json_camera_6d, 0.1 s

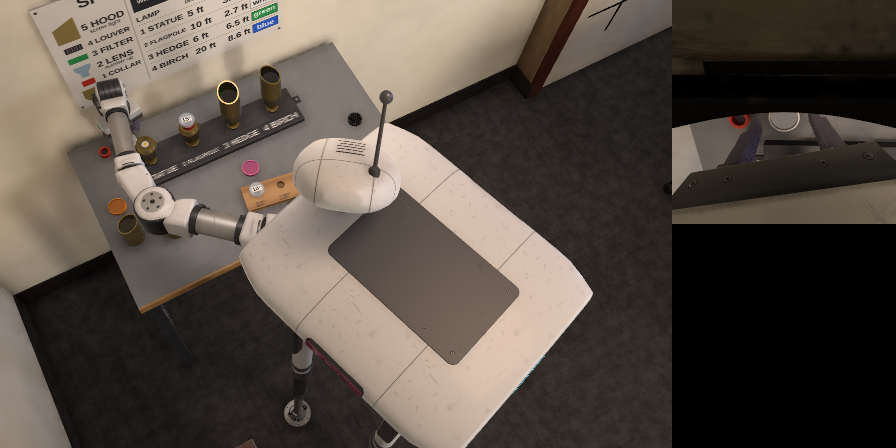R -585 -251 1924, -13 33 94, 74 -60 31, 65. Base. Camera 1719, 5 -41 -91
{"arm": {"position": [-0.585, -0.251, 1.924], "rotation": [-0.660, -0.733, 0.165, 0.740, -0.597, 0.308], "gripper": 0.065}, "base": [0.000, 0.000, 0.000]}

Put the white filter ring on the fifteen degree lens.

{"arm": {"position": [-0.584, -0.245, 1.931], "rotation": [-0.660, -0.733, 0.165, 0.740, -0.597, 0.308], "gripper": 0.065}, "base": [0.000, 0.000, 0.000]}
